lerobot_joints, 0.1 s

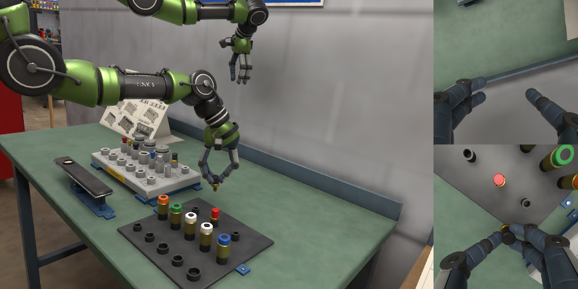R joints -20 16 73 -25 -57 -138, 599 -70 99, -1 1 -100, -97 24 2, 6, tips 0 -12 145, 12 14 147, -12 10 146. L joints 1 54 43 -40 -101 -88, 744 302 312, 0 0 -100, -17 99 0, 53, tips 0 36 146, 12 -34 147, -12 -34 147. Torso joints 837. Base. Camera 400 -798 440, 24 92 -32, 97 -23 9
{"right_j1.pos": -20.2, "right_j2.pos": 15.7, "right_j3.pos": 73.0, "right_j4.pos": -24.8, "right_j5.pos": -57.1, "right_j6.pos": -138.1, "right_grip.pos": 5, "right_thumb_x.pos": 0.0, "right_thumb_y.pos": -11.6, "right_thumb_z.pos": 144.9, "right_index_x.pos": 11.5, "right_index_y.pos": 13.6, "right_index_z.pos": 147.0, "right_middle_x.pos": -11.5, "right_middle_y.pos": 10.1, "right_middle_z.pos": 146.4, "left_j1.pos": 1.0, "left_j2.pos": 54.5, "left_j3.pos": 42.6, "left_j4.pos": -40.1, "left_j5.pos": -100.9, "left_j6.pos": -87.7, "left_grip.pos": 42, "left_thumb_x.pos": 0.0, "left_thumb_y.pos": 35.7, "left_thumb_z.pos": 145.5, "left_index_x.pos": 11.5, "left_index_y.pos": -34.0, "left_index_z.pos": 146.6, "left_middle_x.pos": -11.5, "left_middle_y.pos": -34.5, "left_middle_z.pos": 146.6, "t1.pos": 836.8, "forward.pos": 0.0, "left.pos": 0.0, "turn_left.pos": 0.0}

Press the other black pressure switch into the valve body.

{"right_j1.pos": -27.8, "right_j2.pos": 17.0, "right_j3.pos": 72.4, "right_j4.pos": -28.3, "right_j5.pos": -61.2, "right_j6.pos": -130.6, "right_grip.pos": 0, "right_thumb_x.pos": 0.0, "right_thumb_y.pos": 3.0, "right_thumb_z.pos": 138.4, "right_index_x.pos": 11.5, "right_index_y.pos": -0.5, "right_index_z.pos": 141.8, "right_middle_x.pos": -11.5, "right_middle_y.pos": 0.2, "right_middle_z.pos": 142.0, "left_j1.pos": 1.0, "left_j2.pos": 54.5, "left_j3.pos": 42.6, "left_j4.pos": -40.1, "left_j5.pos": -100.9, "left_j6.pos": -87.7, "left_grip.pos": 42, "left_thumb_x.pos": 0.0, "left_thumb_y.pos": 36.6, "left_thumb_z.pos": 145.5, "left_index_x.pos": 11.5, "left_index_y.pos": -34.0, "left_index_z.pos": 146.6, "left_middle_x.pos": -11.5, "left_middle_y.pos": -35.4, "left_middle_z.pos": 146.7, "t1.pos": 836.8, "forward.pos": 0.0, "left.pos": 0.0, "turn_left.pos": 0.0}
